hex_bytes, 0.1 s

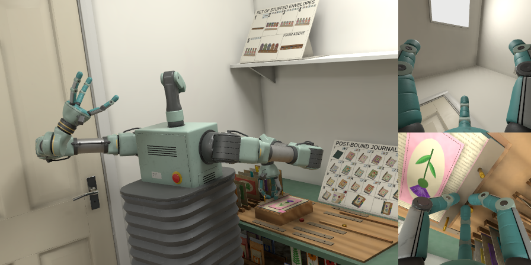R 250 674 1993, 5 100 -5, -59 7 80, 15, tips 0 -18 145, 13 8 143, -10 8 143. L -360 76 1567, 64 -75 16, 76 64 -8, 142, tips 0 82 147, 71 -41 147, -71 -41 147. Base. Camera 756, -2 17 98, 99 11 0

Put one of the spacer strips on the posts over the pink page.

7F7801803800800800FF4800800800800800800800800800800800800800800800000800800800800800800800800800800800800
